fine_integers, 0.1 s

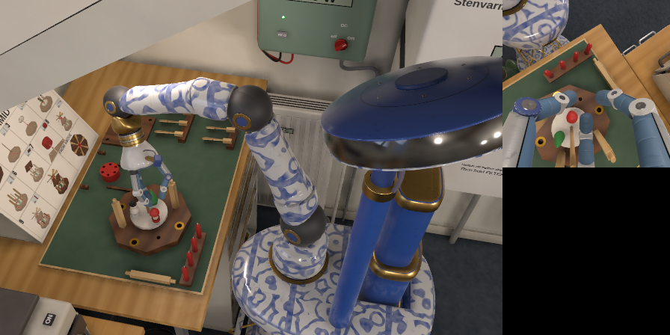R 437 1 1014, -30 38 -87, 88 47 -10, 27, tips 0 -22 146, 19 11 147, -19 11 146. Base. Camera 52 721 2062, 12 -63 -77, -98 -19 0
43730,82,101414,-13981,-22537,-2333,2732,0,-2164,14634,1867,1105,14659,-1880,1073,14631,0,0,0

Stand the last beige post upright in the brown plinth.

43860,3515,99711,-9983,-24132,-1929,2768,0,-2169,14618,1894,1129,14671,-1917,1082,14644,18,-17,0
